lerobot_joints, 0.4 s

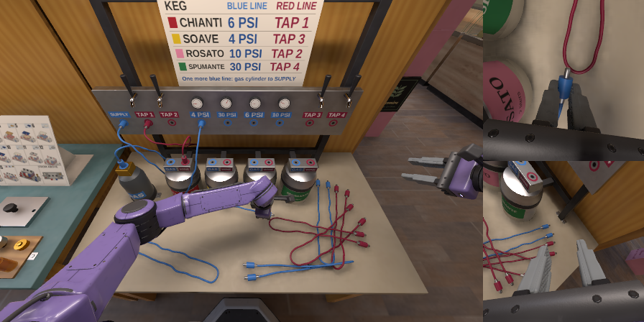R joints 107 113 84 116 91 65 -90, 461 -474 340, 69 32 -64, 71 -45 54, 38. L joints 59 8 96 84 28 91 -53, 464 -93 62, 13 -17 -98, -97 18 -17, 17. Torso joints 765. Base. Head 1 48. Camera 129 0 739, 67 1 -74, 1 -100 0
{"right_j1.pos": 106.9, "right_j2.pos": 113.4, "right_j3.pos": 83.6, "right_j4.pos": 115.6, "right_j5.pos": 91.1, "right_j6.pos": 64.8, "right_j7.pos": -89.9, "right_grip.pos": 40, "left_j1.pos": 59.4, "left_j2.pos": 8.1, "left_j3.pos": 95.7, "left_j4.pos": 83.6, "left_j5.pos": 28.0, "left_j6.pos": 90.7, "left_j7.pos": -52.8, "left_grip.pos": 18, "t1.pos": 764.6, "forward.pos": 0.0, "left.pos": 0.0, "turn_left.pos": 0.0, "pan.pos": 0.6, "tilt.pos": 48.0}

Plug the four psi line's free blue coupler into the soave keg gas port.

{"right_j1.pos": 106.9, "right_j2.pos": 113.6, "right_j3.pos": 83.7, "right_j4.pos": 115.7, "right_j5.pos": 91.0, "right_j6.pos": 64.9, "right_j7.pos": -89.8, "right_grip.pos": 40, "left_j1.pos": 69.1, "left_j2.pos": 21.5, "left_j3.pos": 92.9, "left_j4.pos": 110.6, "left_j5.pos": 19.5, "left_j6.pos": 93.5, "left_j7.pos": -54.4, "left_grip.pos": 0, "t1.pos": 764.9, "forward.pos": -0.1, "left.pos": 0.0, "turn_left.pos": 0.0, "pan.pos": 0.6, "tilt.pos": 48.0}
